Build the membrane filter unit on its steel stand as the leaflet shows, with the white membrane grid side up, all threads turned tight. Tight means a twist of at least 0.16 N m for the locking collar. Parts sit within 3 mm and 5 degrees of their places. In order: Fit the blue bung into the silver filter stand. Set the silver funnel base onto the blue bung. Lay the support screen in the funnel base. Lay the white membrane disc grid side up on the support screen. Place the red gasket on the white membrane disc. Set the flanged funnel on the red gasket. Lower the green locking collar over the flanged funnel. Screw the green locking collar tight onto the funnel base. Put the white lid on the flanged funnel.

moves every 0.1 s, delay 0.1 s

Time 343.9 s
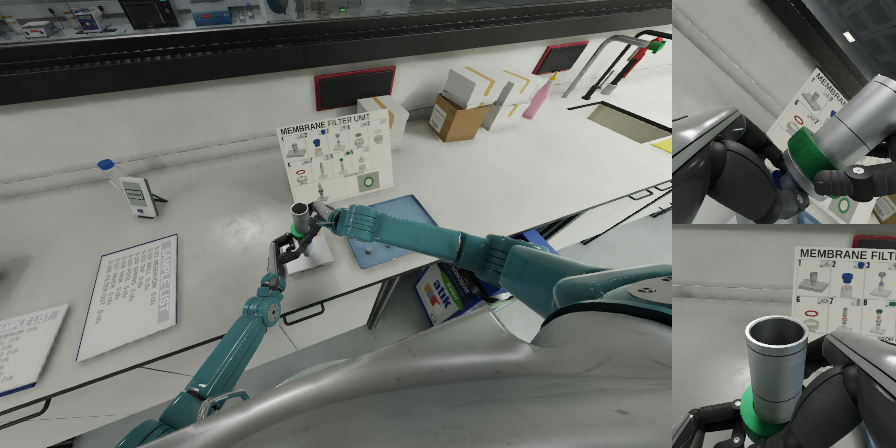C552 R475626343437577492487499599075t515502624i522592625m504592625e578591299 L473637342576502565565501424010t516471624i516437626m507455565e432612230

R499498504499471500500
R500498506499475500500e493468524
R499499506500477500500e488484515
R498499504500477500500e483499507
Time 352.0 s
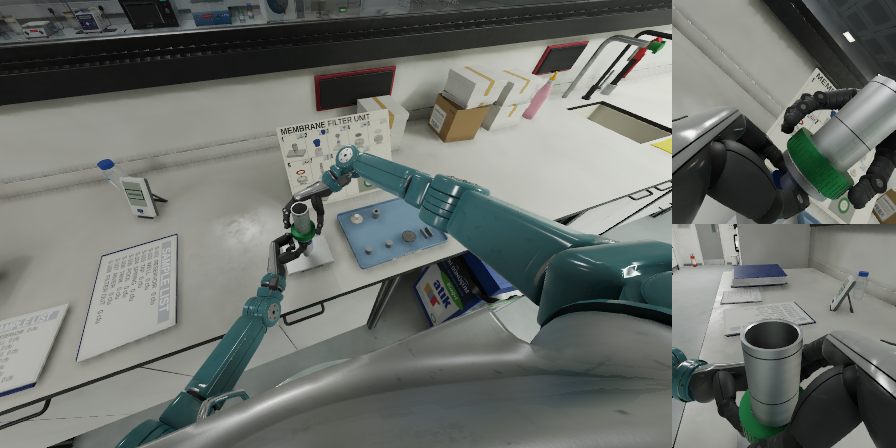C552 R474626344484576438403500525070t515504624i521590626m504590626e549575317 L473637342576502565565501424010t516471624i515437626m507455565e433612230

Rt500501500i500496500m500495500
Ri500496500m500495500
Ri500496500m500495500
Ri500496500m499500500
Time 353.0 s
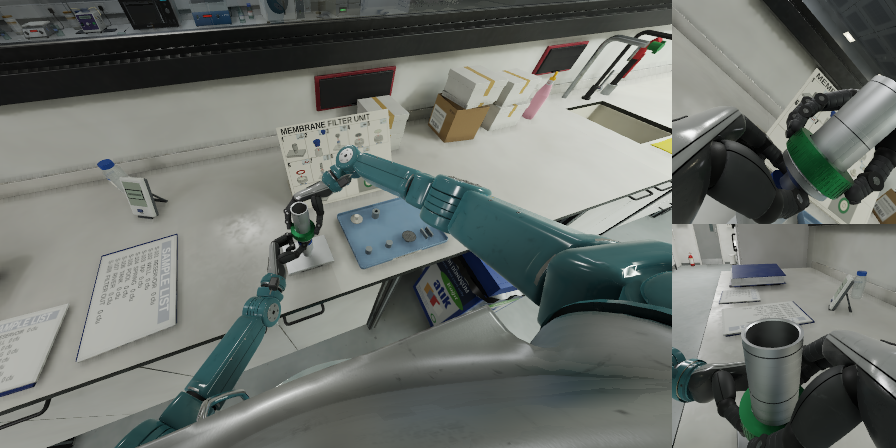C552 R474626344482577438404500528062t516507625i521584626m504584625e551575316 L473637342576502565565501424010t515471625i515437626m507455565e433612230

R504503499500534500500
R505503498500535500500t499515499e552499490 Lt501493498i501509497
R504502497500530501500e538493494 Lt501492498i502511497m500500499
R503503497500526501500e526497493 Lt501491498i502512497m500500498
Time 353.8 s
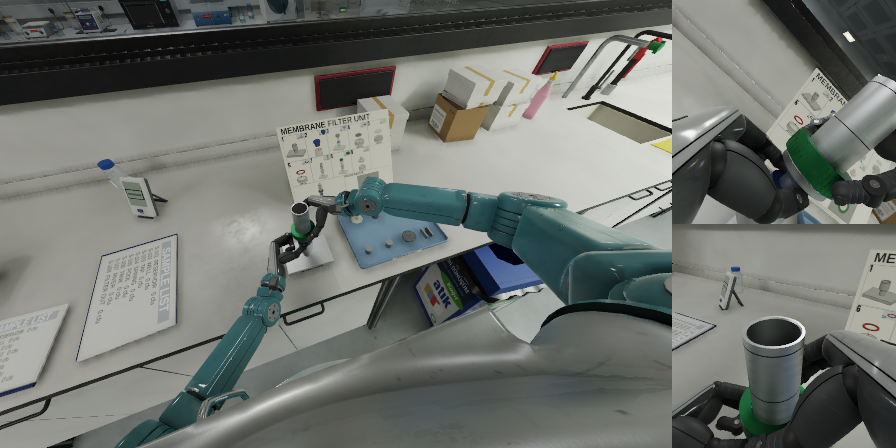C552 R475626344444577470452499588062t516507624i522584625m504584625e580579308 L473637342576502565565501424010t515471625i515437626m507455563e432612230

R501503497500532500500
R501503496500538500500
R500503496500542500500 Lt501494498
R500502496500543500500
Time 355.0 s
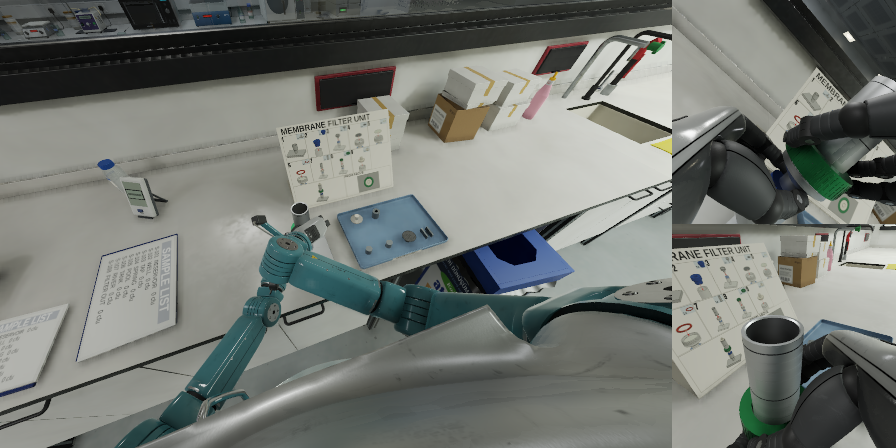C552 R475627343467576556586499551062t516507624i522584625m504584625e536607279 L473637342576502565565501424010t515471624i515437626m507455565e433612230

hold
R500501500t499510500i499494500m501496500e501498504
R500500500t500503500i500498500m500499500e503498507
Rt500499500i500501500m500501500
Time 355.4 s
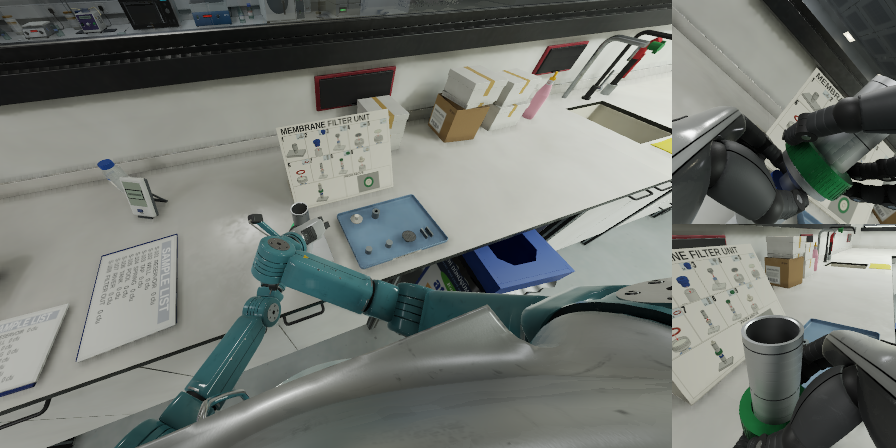C552 R475627343470576558588499548062t516507624i522584625m504584625e534606280 L473637342576502565565501424010t515471624i515437626m507455565e432612230

R501500500499498500500t500499500i500501500
R501500501499490500500t500499500i500502500m500502500
R502500502500481500500t500498500i500502500m500503500
R503500503500469500500t500495500i500506500m500506500e549502511
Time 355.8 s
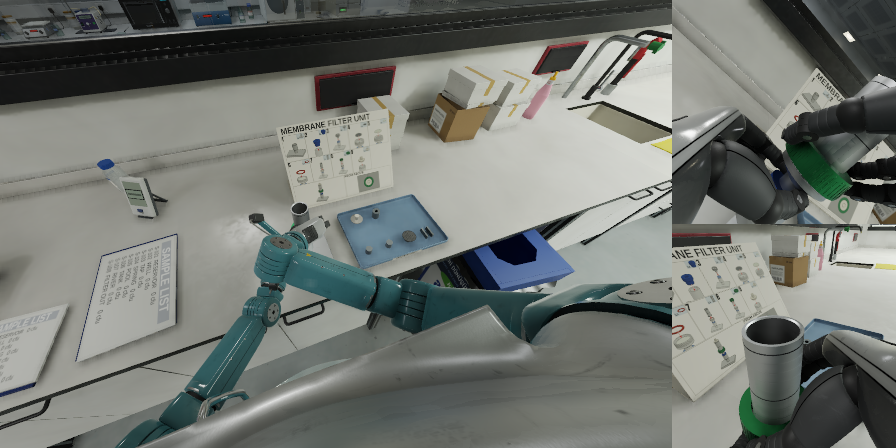C552 R475626343466576555585499553066t516505624i522586625m504586625e537606281 L473637342576502565565501424010t515471624i515437626m507455565e433612230

R504500504500459500500
R503500505500454500500t499498500e568486523
R502499505500453500500e565475527
R501499505499452500500e556466531
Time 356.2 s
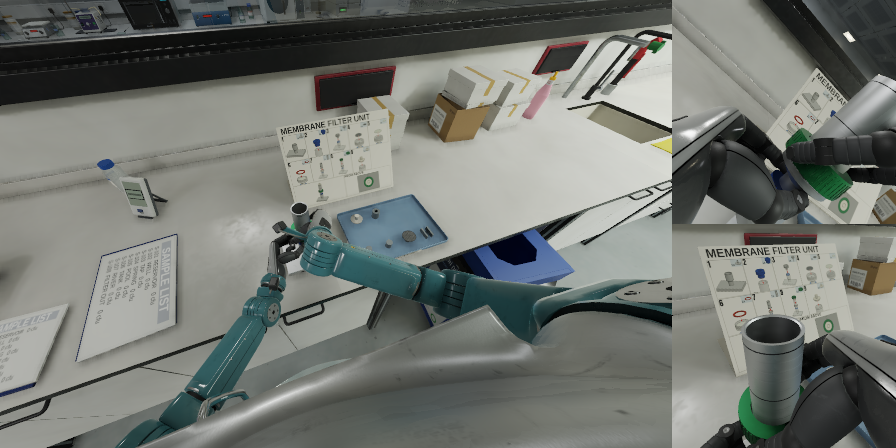C552 R475627344443577530546499589076t516501624i522592625m504591625e560605287 L473637342576502565565501424010t515471624i515437626m507455565e432612230

R500499505499453500500t500501500e545459534
R500498505499459501500e530458534
R500497505499465501500e517458532
R499498504499468500500e506457532
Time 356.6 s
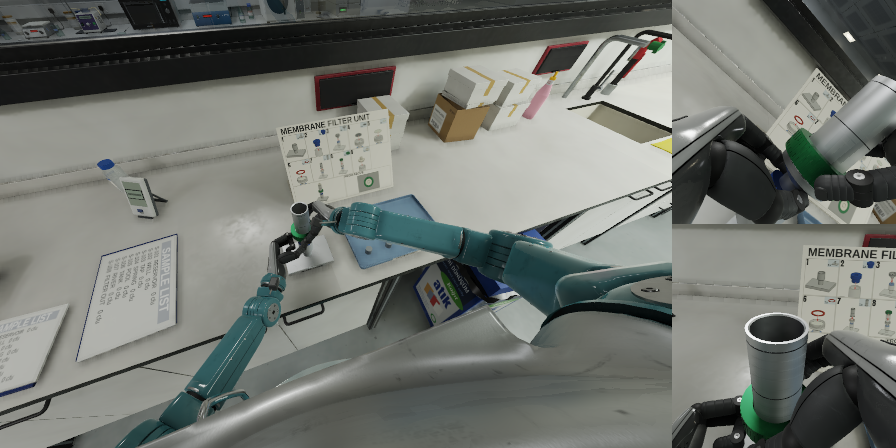C552 R475627343438577489482500598075t515501624i522592625m504592625e579589300 L473637342576502565565501424010t515471624i515437626m507455565e432612230

R500498505500472500500
R500498506500476500500e492472521
R499499505500478500500e487490511
R497499503500477500500e481503506
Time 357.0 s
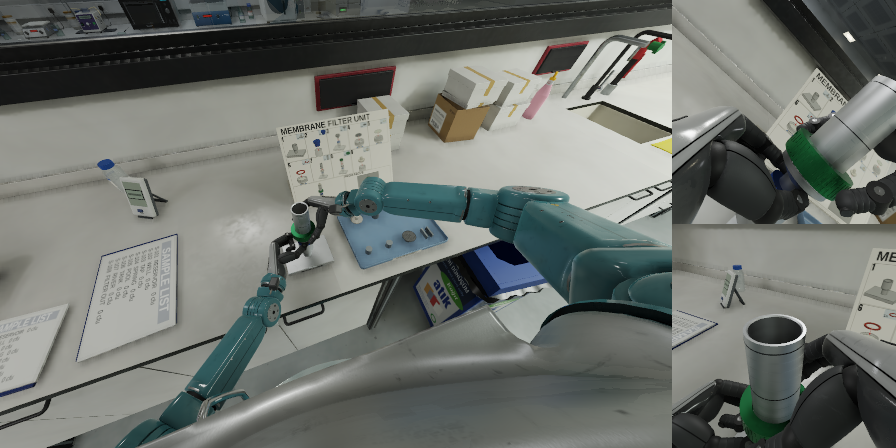C552 R475627344448577464444500583075t515502624i522592625m504592625e579574312 L473637342576502565565500424010t515471624i515437626m507455565e433612230

R497499503500471500500e469512503
R496499503500464500500
R495499501500464501500
R495498500500470501500
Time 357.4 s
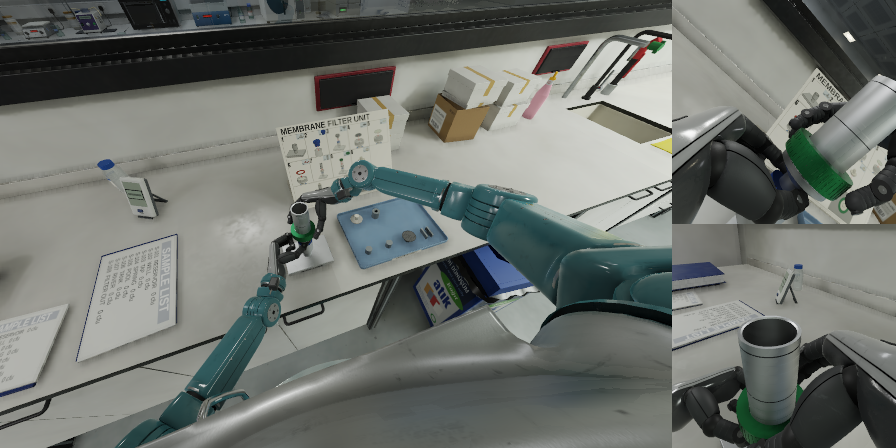C552 R475627345467577446415501553075t515502624i522592625m504592625e566577314 L473637342576502565565501424010t515471624i515437626m507455565e432612230

R498499499500480500500
hold
hold
hold
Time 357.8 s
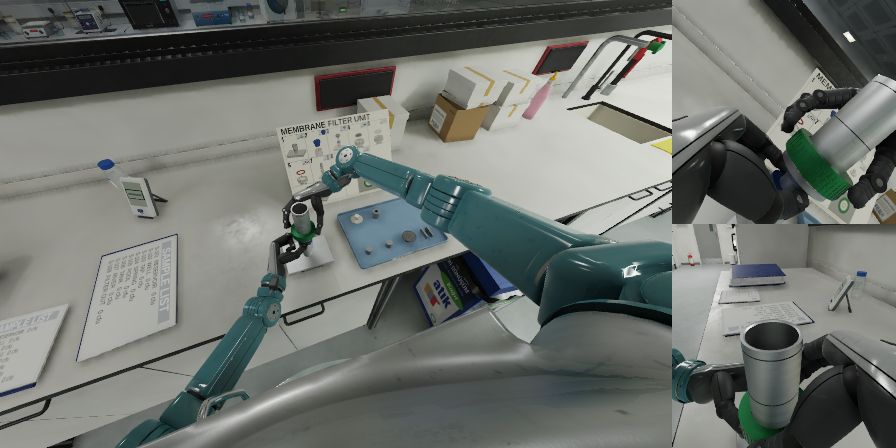C552 R474626344483577438403500525075t515502624i522592625m504592625e550575317 L473637342576502565565500424010t515471624i515437626m507455565e433612230

Rt500502500i500498500m500499500
Rt500506500i500494500m500495500
Ri500494500
Rt500506500i500494500m500495500
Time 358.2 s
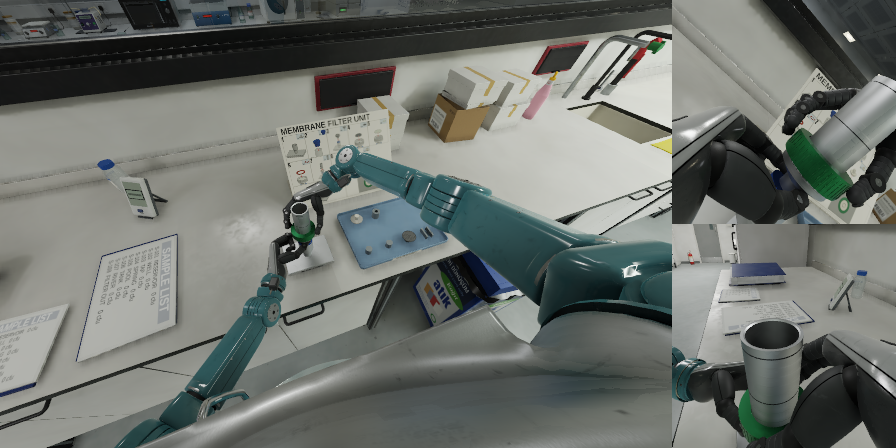C552 R474626344484577438403500526069t515505624i522588625m504589625e550575317 L473637342576502565565501424010t515471624i515437626m507455565e433612230

Rt499500500i500494500m500495500
Ri500499500m500495500
Rm500495500
Rt500505500i499498500m499500500
Rt501511500i499494500m500499500
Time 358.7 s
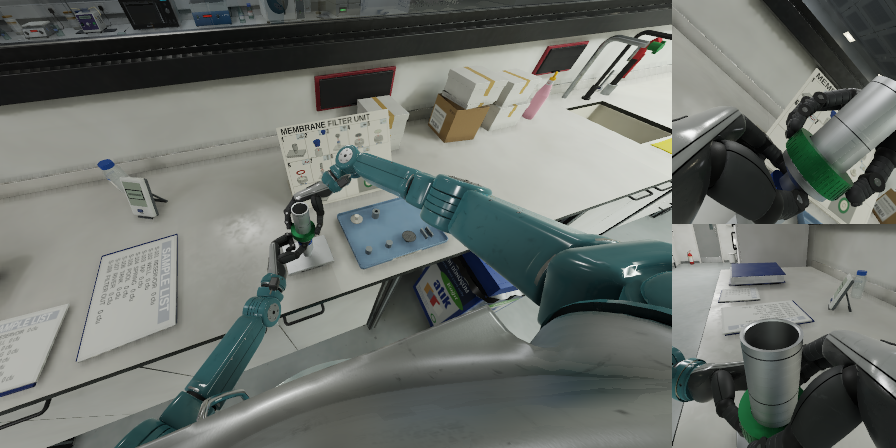C552 R474626344484577438403500526065t515504624i522585625m504583625e550575317 L473637342576502565565501424010t515471624i515437626m507455565e433612230

Rt501516500i499491500m500497500
Ri500491500m500496499
R501501500500505500500t501515499i500490499m500495499
R501502500500513500500
R503503500500524499500t500515499
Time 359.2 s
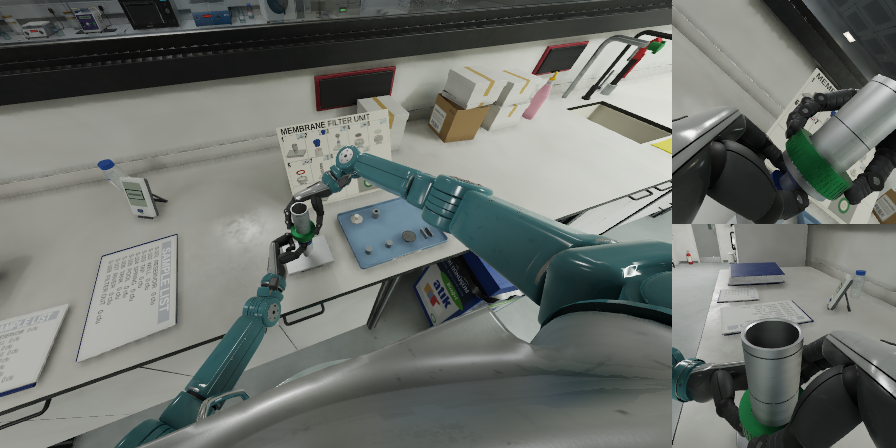C552 R474626344482577439404500528062t515507624i521584625m504584625e552575317 L473637342576502565565500424010t515471624i515437626m507455565e433612230

R505503499500534499500i499491500
R505503498500536500500
R504502498500531501500e538494494 Lt502494499
R503503497500526501500e526496494 Lt502493499i501510498m500500499
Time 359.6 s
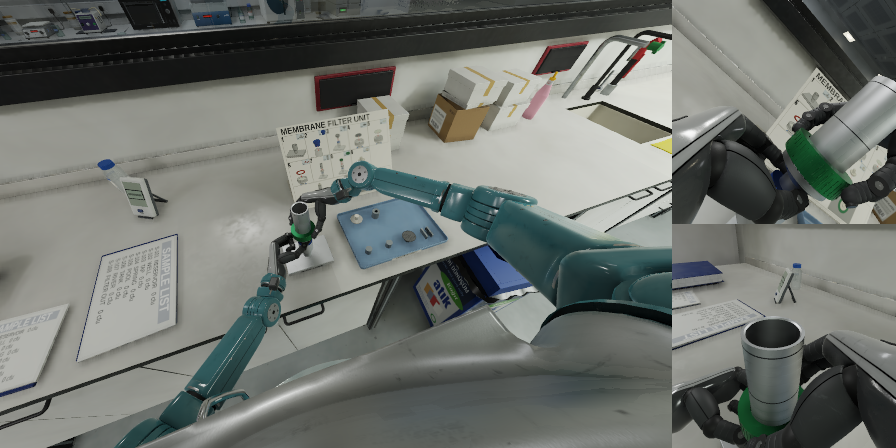C552 R475627345460578452424501565062t516506624i522583625m504583625e571578313 L473637342576502565565501424010t515471624i515436626m507455565e432612230

R502503497500525500500 Lt502491498i501512496
R502503496500525500500 Lt502494499i501508498m500500498
R501503496500525500500 Lt502495499i501507498m500500499
R501503497500527500500 Lm500500501
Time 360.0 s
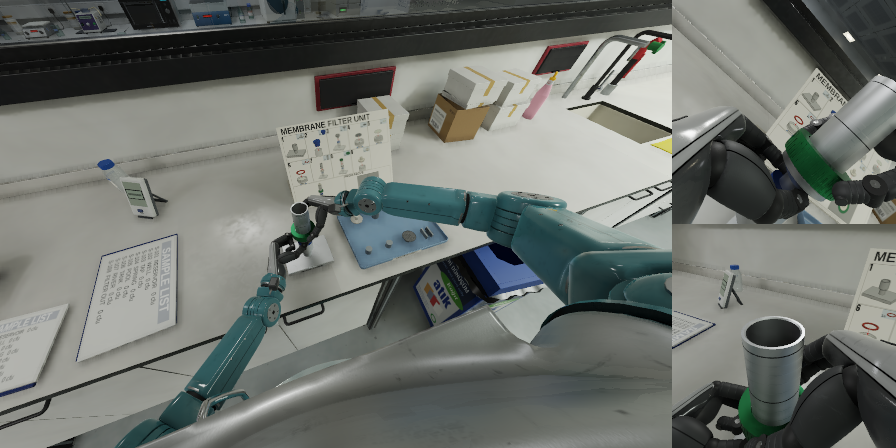C552 R475627344444577470452500588062t516507624i521584625m504584625e580579309 L473637342576502565565501424010t515471624i515437626m507455564e432612230

R501503496500533500500
R501503496500539500500
R500503496501542500500 Lt502494499i501508498
R500502496501543500500
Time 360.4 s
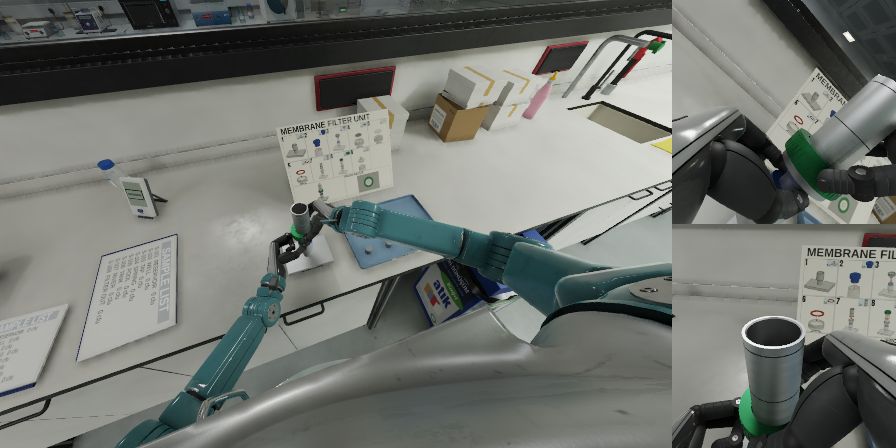C552 R475627344437577497496500600062t515507624i521584625m504584625e576594296 L473637342576502564564501424010t515471624i515437626m507455565e432612230

R499502496500543500500e448528472
R499502496500542500500t499515499e443519478
R498502496500542499500e439511481
R497502497500540499500e438504483
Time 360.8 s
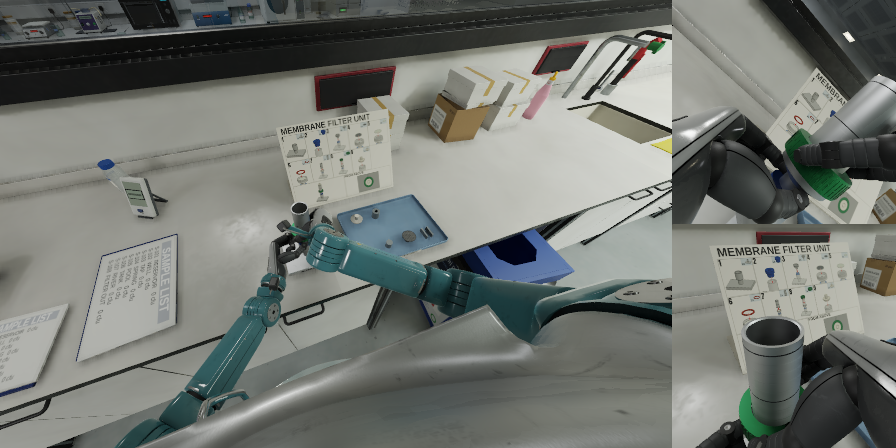C552 R475626343446577534553500585062t515507624i521584626m504584625e556606285 L473637342576502565565501424010t515471624i515436626m507455565e432612230

R497502497500533499500
R499502498500524499500e465494497
R500502499500513499500
hold
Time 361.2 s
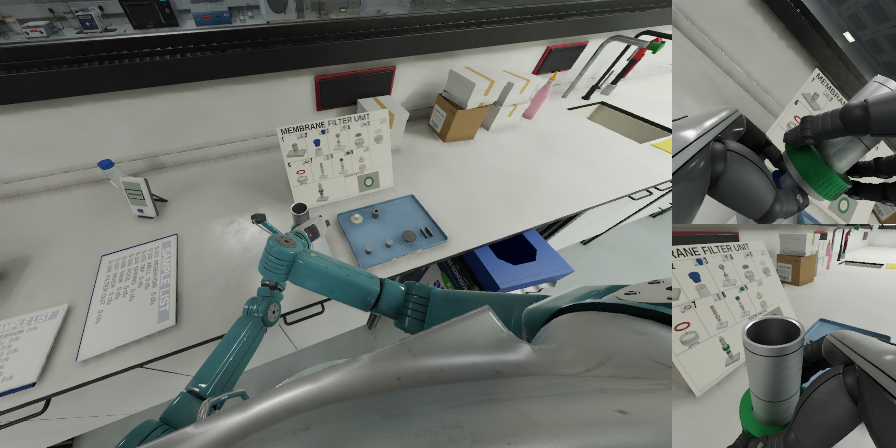C552 R475627343467577555586500551062t515507624i521584626m504584625e536606280 L473637342576502565565501424010t515471624i515436626m507455565e433612230

hold
R500501500t499510500i500493500m501497500
R500500501t500503500i500498500m500499500
Rt500499500i500501500m500501500
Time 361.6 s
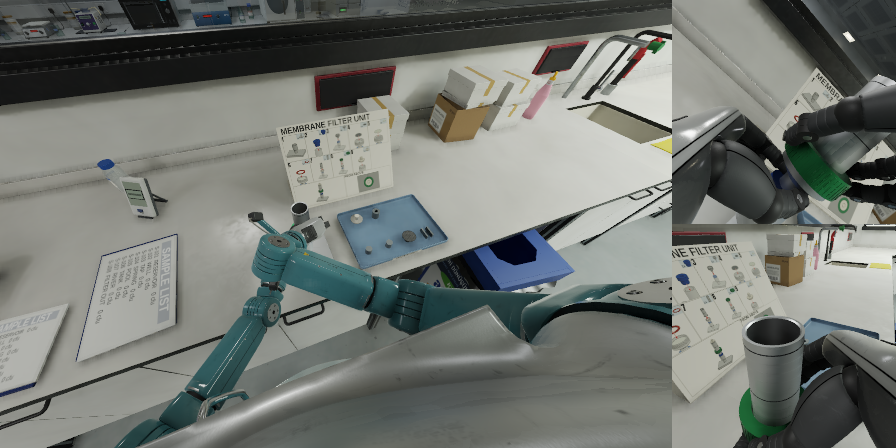C552 R475626343470577556588499548063t515506624i521584626m504584625e534606281 L473637342576502565565501424010t515471624i515436626m507455565e432612230

R501500500500498500500t500499500i500501500m500501500
R501500500500491500500t500499500i500502500m500502500
R502501502500481500500t500498500i500503500m500503500e530503507
R503501504500469500500t500495500i500506500m500506500
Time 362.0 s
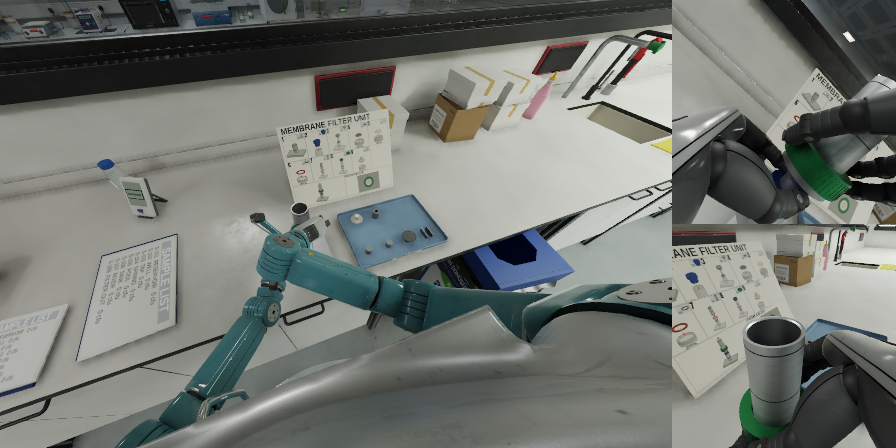C552 R475627343463577552581499559067t515504624i522586626m504586625e540607282 L473637342576502565565501424010t515471624i515437626m507455565e433612230

R503500505500459500500t500496500m500506500e563496518
R503500504500453500500t500499500e568487522
R502499504500452500500e565477526
R501499504499452500500e556467530
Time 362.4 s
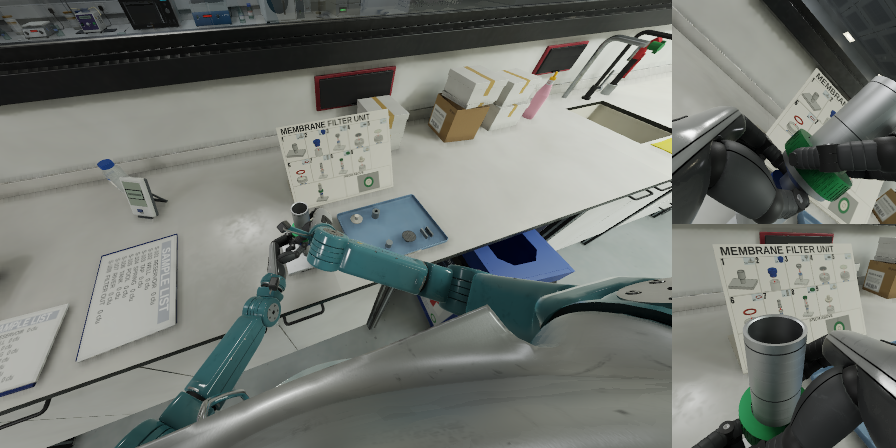C552 R475627344442578525538499593076t515501624i522591626m504592625e560604287 L473637342576502565565501424010t515471624i515437626m507455565e432612230

R500499504499453501500e545459534
R500498505499459501500
R500498504499465501500
R499498503499469501500e506454534
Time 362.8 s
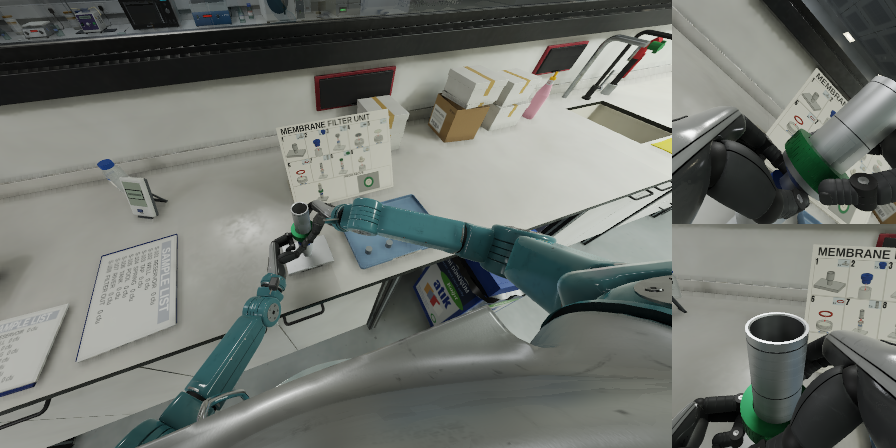C552 R475627344439578485476500597075t515501624i522591626m504592625e578589300 L473637342576502565565501424010t516471624i515437626m507455565e432612230

R499498505499473501500
R500499507500476500500e492470522
R499499506500478500500e487491511 Lt501494499
R498499503500478500500e483504505
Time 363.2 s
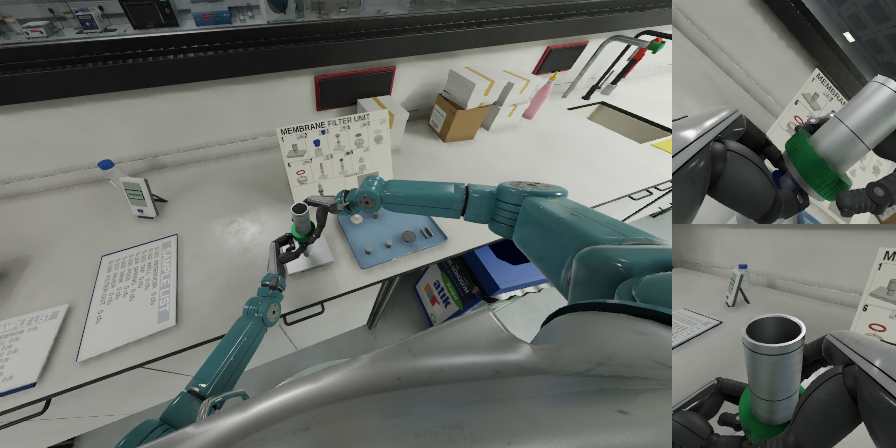C552 R475627344449577463441501581075t515501624i522591626m504592625e579574312 L473637342576502565565501424010t516471624i515437626m507455565e433612230

R497499503500472500500e471512502
R496500502500464500500
R495499500499463501500
R495498500500469501500
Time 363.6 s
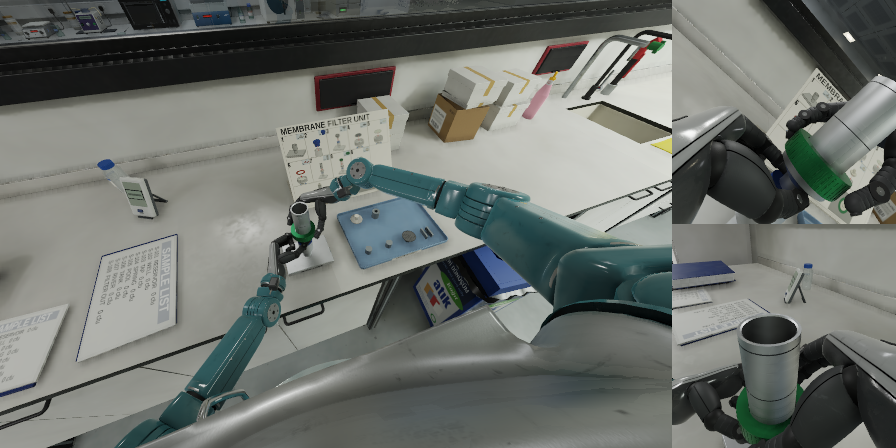C552 R475627345470577444412501548075t515501624i522591626m504592625e566577314 L473637342576502565565501424010t515471625i515437626m507455565e432612230

R498499500500479500500
hold
R501500500
hold
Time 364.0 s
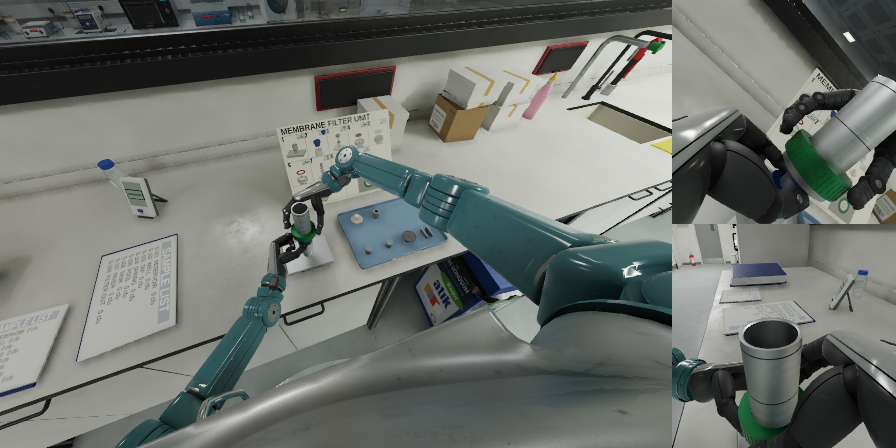C552 R474626344484576438403500525075t515501624i522591626m504592625e549574317 L473637342576502565565501424010t515471625i515437626m507455565e433612230

hold
Rt500507501i500496500m500495500
hold
Ri500496500m500495500
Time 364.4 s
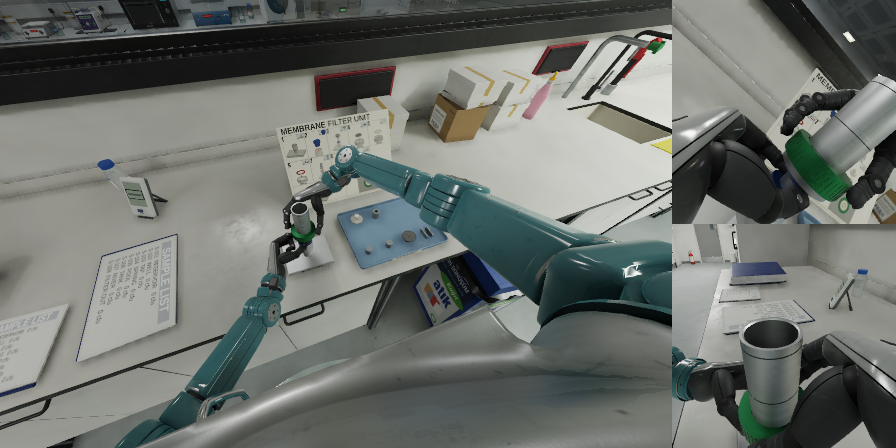C552 R474626345484577438403501525070t515504624i521589626m504590625e549574317 L473637342576502565565501424010t515471625i515437626m507455565e432612230

Rt500499500i500496500m500495500
Ri500496500m500495500
Ri500496500m500495500
Ri500496500m501500500
Rt501503500i500499500m500499500
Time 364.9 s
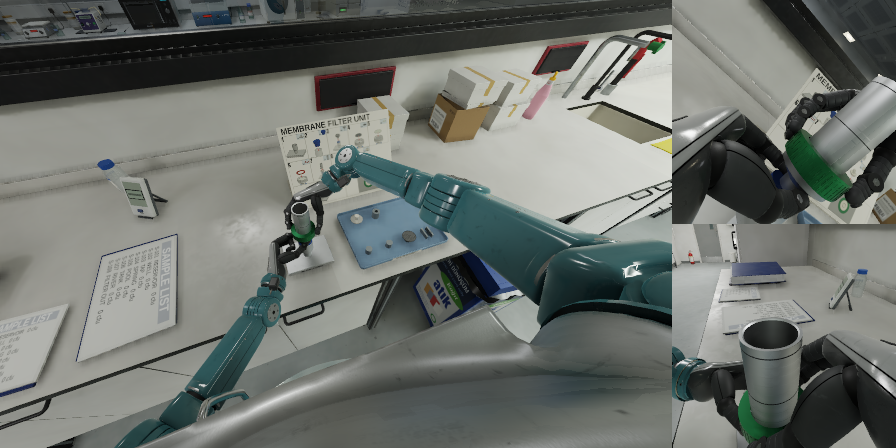C552 R474626345484577438403501526065t515504625i521584626m504583625e549574317 L473637342576502565565501424010t515471625i515437626m507455565e433612230

Rt501509500i499497500m500498500
Rt501514500i499493500m500496500
R501501500500504500500m500495499
R502502500500512500500t500514500i500491499m500494499
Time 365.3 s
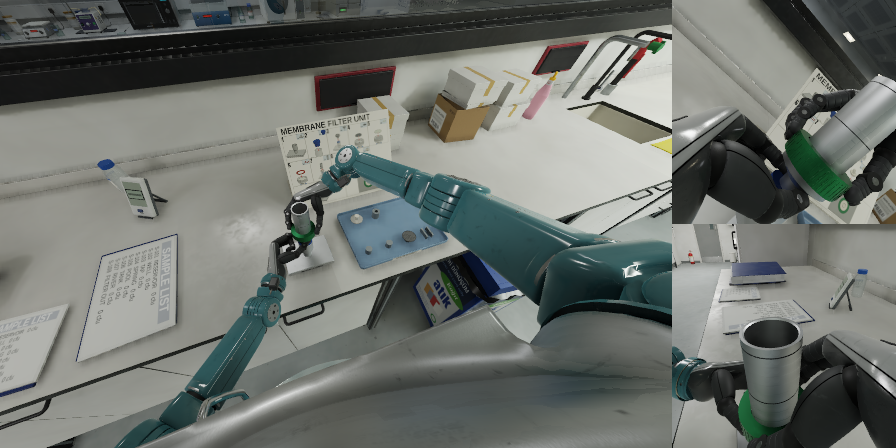C552 R474627345484577438403501526063t515506625i521584626m504584626e549574317 L473637342576502565565501424010t515471625i515437626m507455565e433612230

R503503500500523500500m500494499
R505503499501533500500
R505503498501535500500
R505503497500531500500
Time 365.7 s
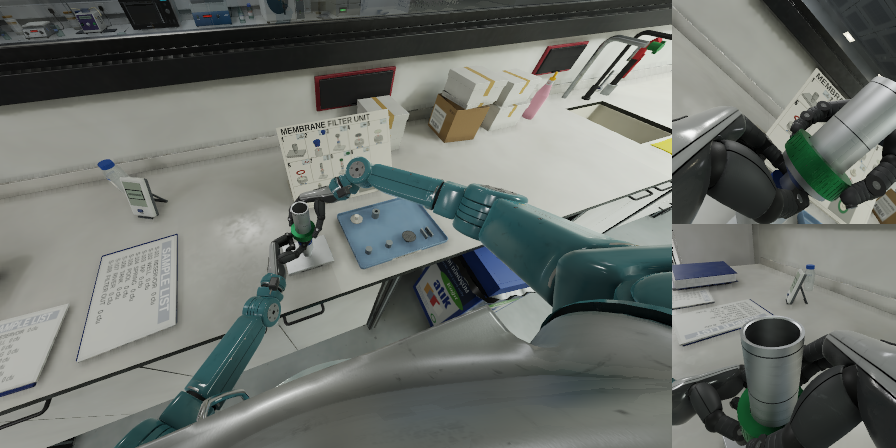C552 R475627345463578449419501559062t516506625i522583625m504582625e565577314 L473637342576502565565501424010t515471625i515437626m507455565e432612230

R503503497499526501500
R503503497499524501500 Lt501492498i502510498m500500499
R502503496500524500500 Lt500494498i501507498
R502503496500524500500 Lm499500500
